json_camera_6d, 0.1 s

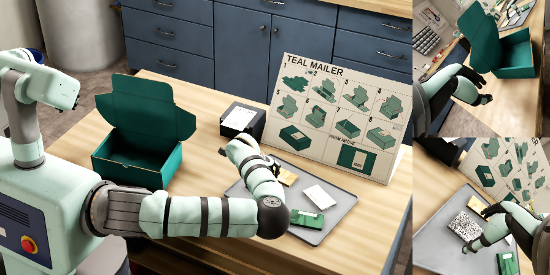R 163 125 1659, 2 79 62, 75 -42 51, 78, tips 13 -6 104, 18 84 105, 3 85 105. L -428 -92 1758, 12 84 52, -92 29 -27, 24, tips 13 -21 105, 18 -58 106, 3 -57 105. Base. Camera 1178, -2 -79 -62
{"right": {"position": [0.163, 0.125, 1.659], "rotation": [-0.656, -0.455, 0.602, 0.754, -0.419, 0.505], "gripper": 0.078, "thumb": [0.013, -0.006, 0.104], "index": [0.018, 0.084, 0.105], "middle": [0.003, 0.085, 0.105]}, "left": {"position": [-0.428, -0.092, 1.758], "rotation": [0.380, 0.449, -0.809, -0.918, 0.293, -0.268], "gripper": 0.024, "thumb": [0.013, -0.021, 0.105], "index": [0.018, -0.058, 0.106], "middle": [0.003, -0.057, 0.105]}, "base": [0.000, 0.000, 0.000]}

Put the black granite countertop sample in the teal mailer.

{"right": {"position": [0.164, 0.140, 1.673], "rotation": [-0.657, -0.456, 0.601, 0.754, -0.422, 0.504], "gripper": 0.078, "thumb": [0.013, -0.006, 0.104], "index": [0.018, 0.084, 0.105], "middle": [0.003, 0.085, 0.105]}, "left": {"position": [-0.428, -0.092, 1.758], "rotation": [0.380, 0.449, -0.809, -0.918, 0.292, -0.269], "gripper": 0.024, "thumb": [0.013, -0.021, 0.104], "index": [0.018, -0.058, 0.106], "middle": [0.003, -0.058, 0.106]}, "base": [0.000, 0.000, 0.000]}
